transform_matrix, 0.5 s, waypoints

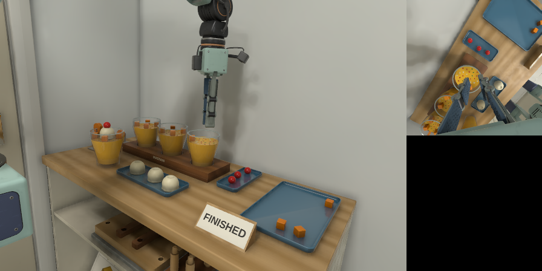R 567 -25 167, 0 0 -100, -64 -76 0, 26. Base. Camera -2 -446 298, 77 59 -25, 62 -78 6
matrix: 0.764 -0.645 0.005 0.567 -0.645 -0.764 0.000 -0.025 0.004 -0.003 -1.000 0.167; gripper: 0.026
base: 0.000 0.000 0.000

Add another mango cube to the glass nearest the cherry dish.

matrix: 0.947 -0.321 0.002 0.590 -0.321 -0.947 -0.001 -0.208 0.002 0.001 -1.000 0.119
